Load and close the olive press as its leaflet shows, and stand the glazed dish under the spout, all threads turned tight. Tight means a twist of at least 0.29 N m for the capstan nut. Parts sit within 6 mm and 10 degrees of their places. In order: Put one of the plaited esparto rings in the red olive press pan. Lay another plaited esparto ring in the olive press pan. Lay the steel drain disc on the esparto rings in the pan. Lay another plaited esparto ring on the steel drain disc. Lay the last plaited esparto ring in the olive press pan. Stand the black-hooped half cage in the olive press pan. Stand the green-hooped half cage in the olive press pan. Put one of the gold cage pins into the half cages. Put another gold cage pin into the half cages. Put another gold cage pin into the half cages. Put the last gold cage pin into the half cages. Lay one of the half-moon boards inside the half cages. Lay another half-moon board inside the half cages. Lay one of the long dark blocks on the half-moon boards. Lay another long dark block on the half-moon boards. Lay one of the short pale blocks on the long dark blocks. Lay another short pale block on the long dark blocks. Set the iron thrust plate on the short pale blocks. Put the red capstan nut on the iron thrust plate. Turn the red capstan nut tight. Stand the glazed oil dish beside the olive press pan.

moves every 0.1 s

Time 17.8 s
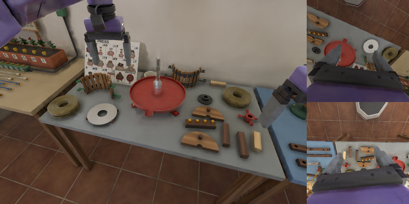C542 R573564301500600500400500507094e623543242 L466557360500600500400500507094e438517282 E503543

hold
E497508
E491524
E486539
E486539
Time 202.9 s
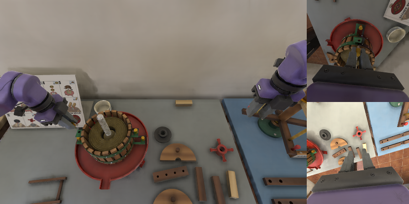C552 R581599315500600500598500481028e630561248 L420627322524597499502501600014e364572250 E500552

L499525503
L503516501
hold
hold
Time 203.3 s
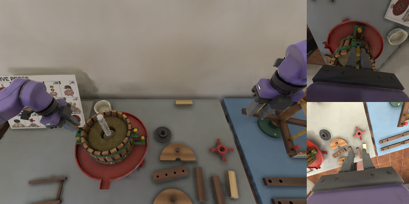C552 R581599315500600500598500481028e629561248 L420633322524597499502500600014e364573251 E500552

hold
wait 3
L500501500
L499503499
L499505498
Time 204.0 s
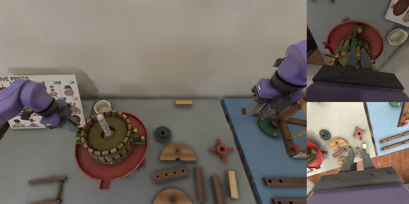C552 R581599315500600500598500481028e629561248 L420633322524597499502500600014e364573250 E500552

L499506498
L500507499
L500507500
L500507500
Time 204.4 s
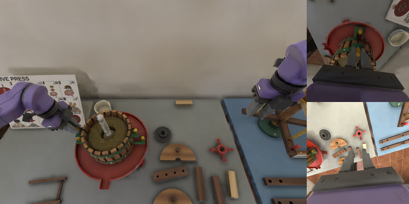C552 R581599315500600500598500481028e630561248 L420636322524597499502500600014e364573250 E500552

L500507500
L500507500
L500507500
L500506500
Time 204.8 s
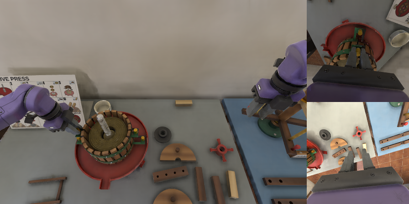C552 R581599315500600500598500481028e629561248 L420638322524597499502500600014e364573251 E500552

L500505500
hold
hold
hold
R491504500500498500523 L498495500500500500513
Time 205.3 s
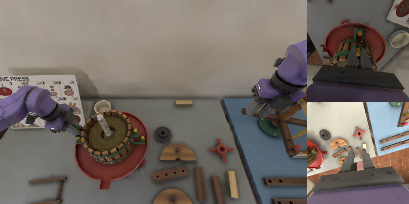C552 R581599315500600500598500481028e629561248 L420639322524597499502500600014e364573251 E500552

R480508500499496500500 L497489499
R464515500497494500500 L493478498500502500500
R452519499497492500500 L490469496500506501500
R444523499496490500500 L486460491501516503500
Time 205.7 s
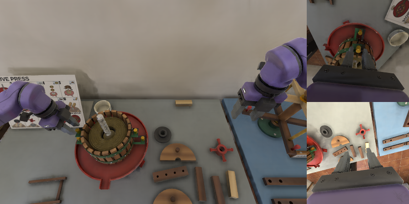C552 R570604315500600497599499488051e627556255 L418633321524597499504500600027e364573249 E500552

R441524498496489501500 L483454486501525504500
R440522495496489501500 L481450481501532505500
R441520490496489501500 L480449479501534506500
R443515481496489501500 L480449478502535506500
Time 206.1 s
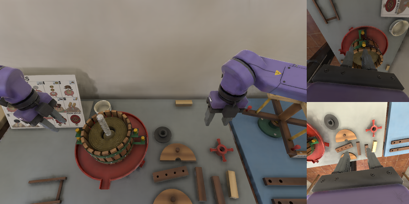C552 R550612314502600492600499501051e618549271 L411616315517598494537499593027e363571245 E500552

R445511473496489501500 L479451478502536506500
R450509465496489501500 L474459475503536505500
R456511460496489501500 L470471470503536505500
R465519458496489501500 L464484464504535505500
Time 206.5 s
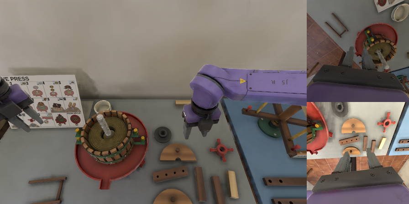C552 R531616303503599487599499515051e608546282 L402601307508599493573499568027e363571238 E500552

R473528457496489500500 L461494460504535504500
R482538456496489500500 L461498459505534504500
R487545456496489499500 L463500462504532503500
R491548457496489499500e481525523 L470500470504526503500e514490449
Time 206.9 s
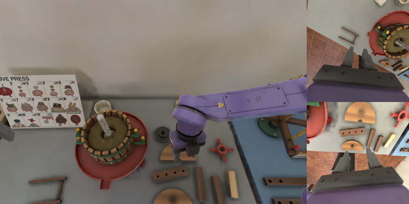C552 R523628288506598483596499528051e601550291 L389599294502600498594499533027e365574220 E500552

R492549457496489499500e477528524 L478500478502519502500
R492549458496489500500e473529523 L488500487501511501500
R492549458496490499500
R493548462496491499500
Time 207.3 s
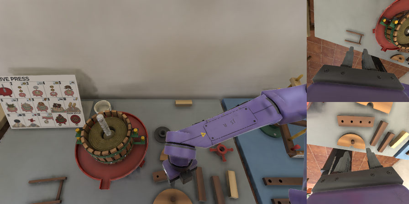C552 R520646273510597480591499541051e590560300 L383599288500600500599500516027e368571209 E500552

R494546468497492499500 L499501500
R496539479498494500500
R498531489 L500500500
R499518496
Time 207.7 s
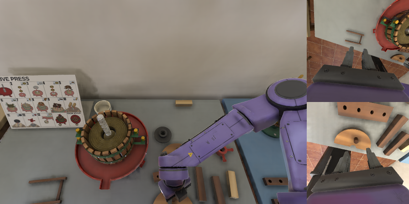C552 R518660264513597477588500548051e581569304 L383600288500600500599500516027e369571209 E500552

R500508499
hold
hold
hold
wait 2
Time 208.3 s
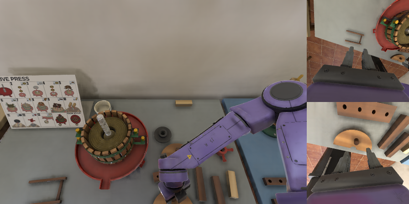C552 R518662264512597477588500548051e580571305 L383600288500600500599500516027e368571209 E500552

R500508500
R500517500500499500500
R499527499
R499531499500499500500
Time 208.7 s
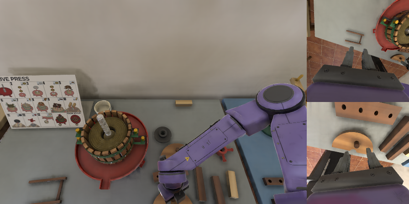C552 R518669264513597477587500549051e579574305 L383600288500600500599500516027e368571209 E500552

R499531499
R500528500
R500522500
R500517500
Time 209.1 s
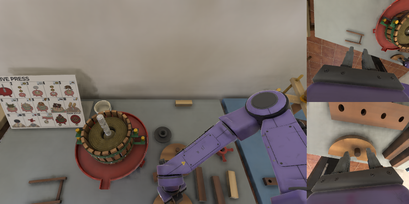C552 R518679264513597477587500549051e576581305 L383600288500600500599500516027e368571209 E500552

R500509500
R500504500
hold
R500500500500500500460
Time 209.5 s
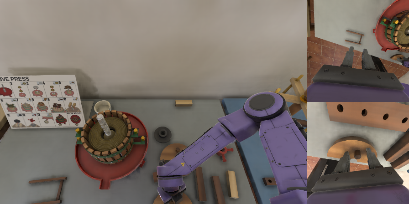C552 R518680264513597478587500549051e576582305 L383600288500600500599500516027e368571209 E500552

R500500500500500500460
R500500500500500500460
R500500500500500500481
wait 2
R500490500
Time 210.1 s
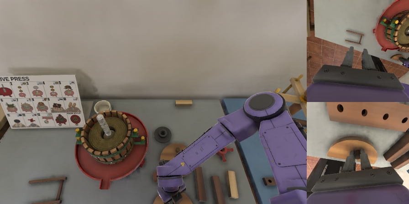C552 R518680264513597478587500549019e575582305 L383600288500600500599500516027e368571209 E500552

R499480501500501500500
R496467505500506500500
R492460509500512500500
R486451515500520500500
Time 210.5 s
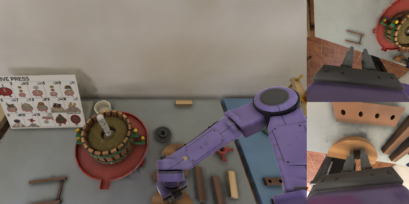C552 R516669266510597477591500541019e579577305 L383600288500600500599500516027e368571209 E500552

R482445520500525500500
R480440522499529500500
R479439523499530500500
R479438523499530500500
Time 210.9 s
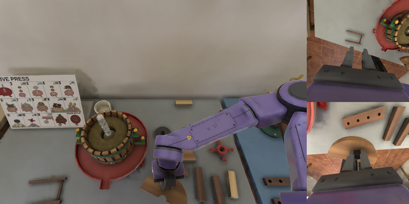C552 R509648274502597474600500507019e586569303 L383600288500600500599500516027e368571209 E500552

R479439524500530500500
R477442526500530500500
R475447529500530500500
R470460535500530500500
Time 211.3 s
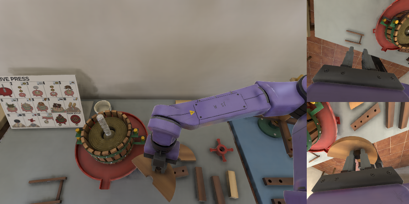C552 R501628283493597476596500471019e588562301 L383600288500600500599500516027e368571209 E500552

R465473541500530500500
R460487548500530500500
R457494552500530501500
R456499555500530501500
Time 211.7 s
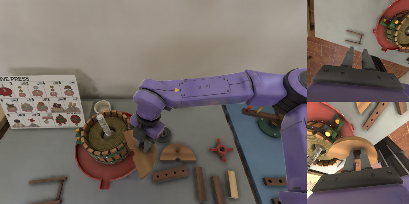C552 R487622300485597479579499438019e581561304 L383600288500600500599500516027e368571209 E500552

R456500555501530501500
R457501550501528500500
R460502544501524500500
R464505531501517501500
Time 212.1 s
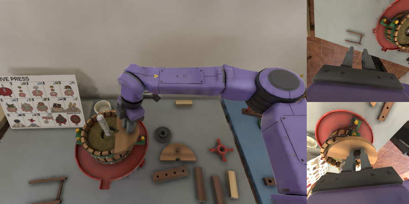C552 R473623317479597485554499416019e567563307 L383600288500600500599500516027e368571209 E500552

R469508519501511501500
R473510508
R477510503
R484508501
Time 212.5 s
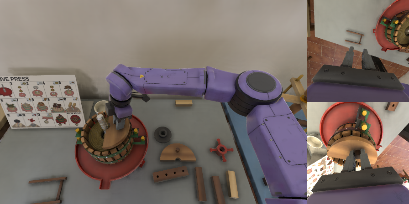C552 R463626321478597487549500413019e557565308 L383600288500600500599500516027e368571209 E500552

hold
hold
hold
hold
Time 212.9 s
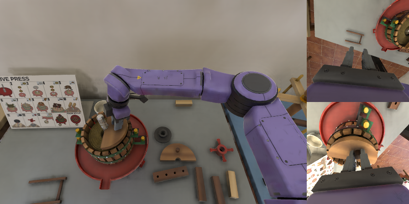C552 R462627321478597488549500413019e555566307 L383600288500600500599500516027e368571209 E500552

hold
hold
hold
R500501500
R499504500
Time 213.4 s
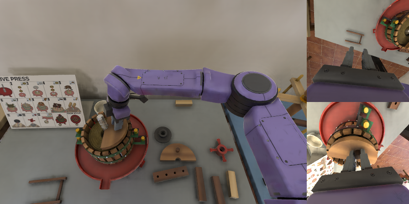C552 R462627321478597488549500413019e556566307 L383600288500600500599500516027e368571209 E500552

R499506500
R499506500
R500506500
R501506500
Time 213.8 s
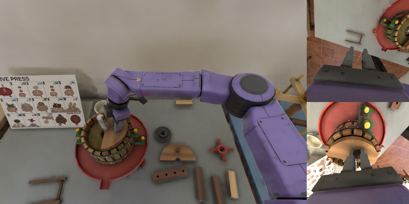C552 R462629321478597487549500413019e555567308 L383600288500600500599500516027e368571209 E500552

R501506500
R501506500
R500507500
R500507499
